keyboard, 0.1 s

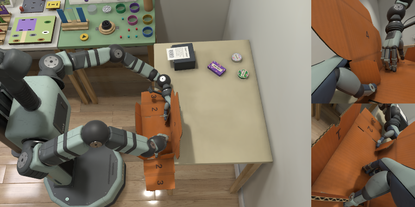R -56 1331 473, -6 97 -22, 28 23 93, 74, tips 13 -5 105, 16 83 106, 4 81 105, -10 84 102. L -5 1330 615, -21 54 -82, -71 49 50, 34, tips 14 -16 104, 17 -63 106, 4 -62 105, -10 -57 102. Base. Camera 2155, -5 88 47, 100 5 0

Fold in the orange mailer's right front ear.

R> x7 thumb 0 5 1 index 0 -4 2 middle 1 -2 1 L> a2 r1 s1 k1 q1 z3 thumb -1 2 0 index 0 -1 0 middle 0 -2 0 ring 0 -1 0
